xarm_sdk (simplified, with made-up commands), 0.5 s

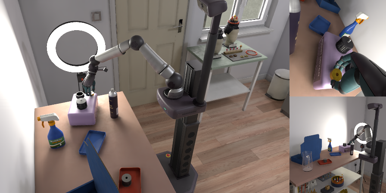R 579 -274 1127, 0 0 -100, 68 73 0, 29, tips 15 25 124, 24 68 125, 6 69 125, -10 40 60, -21 39 54. Base. Camera 736 1144 2120, -30 -75 -59, -93 36 2
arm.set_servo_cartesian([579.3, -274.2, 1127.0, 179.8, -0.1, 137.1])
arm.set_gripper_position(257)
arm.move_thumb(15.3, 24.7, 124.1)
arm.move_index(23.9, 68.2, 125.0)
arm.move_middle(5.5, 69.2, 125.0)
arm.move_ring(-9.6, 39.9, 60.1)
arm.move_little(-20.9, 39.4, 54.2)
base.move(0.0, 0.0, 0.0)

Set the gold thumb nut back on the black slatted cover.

arm.set_servo_cartesian([578.7, -274.0, 1156.0, 179.9, 0.1, 137.3])
arm.set_gripper_position(125)
arm.move_thumb(17.3, 48.6, 117.2)
arm.move_index(21.9, 57.2, 122.0)
arm.move_middle(5.5, 57.2, 121.0)
arm.move_ring(-9.5, 40.9, 57.2)
arm.move_little(-21.2, 41.3, 51.2)
base.move(0.1, -0.1, 0.0)
